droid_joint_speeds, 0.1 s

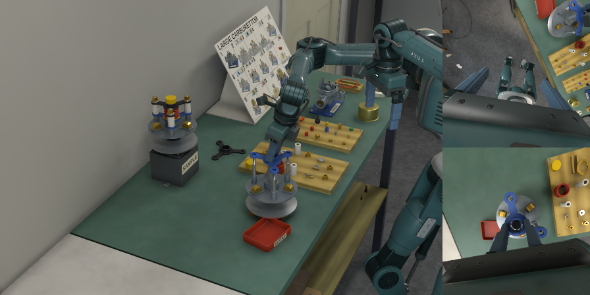R joints 92 23 -88 84 -103 97 -74, 541 -114 193, 18 -18 -97, -71 -71 0, 33. L joints 133 32 -95 107 130 -97 76, 340 93 393, 0 0 -100, 0 -100 0, 110. Torso joints 431. Base. Camera 1136 1393 1198, -24 -82 -52, -96 29 -2

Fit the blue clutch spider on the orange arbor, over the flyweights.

[-0.09, -0.02, -0.05, -0.01, -0.07, -0.09, 0.02, 0.76, 0.00, 0.00, 0.00, 0.00, 0.00, 0.00, 0.00, 0.00, 0.000, 0.000, 0.000, 0.00]
